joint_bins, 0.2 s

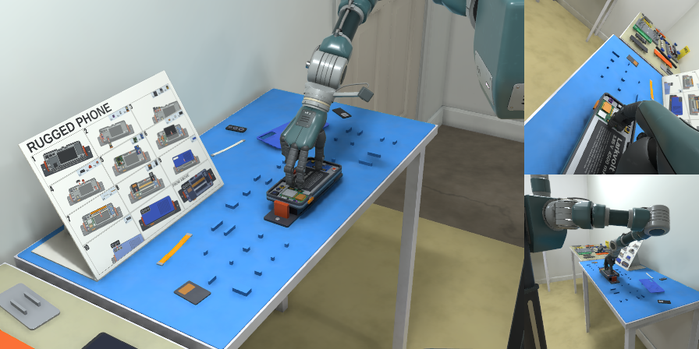R joints 85 56 -115 122 59 -31 19, 422 -74 53, 0 1 -100, 51 86 0, 74, tips 15 3 125, 24 90 126, 6 94 125, -10 40 65, -22 40 57. Torso joints 702. Base. Camera 423 1212 799, 7 -86 -50, -100 -6 -3

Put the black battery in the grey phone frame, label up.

128 128 128 128 128 128 128 216 128 127 128 128 129 127 128 127 128 128 128 129 128 128 129 128 128 128 128
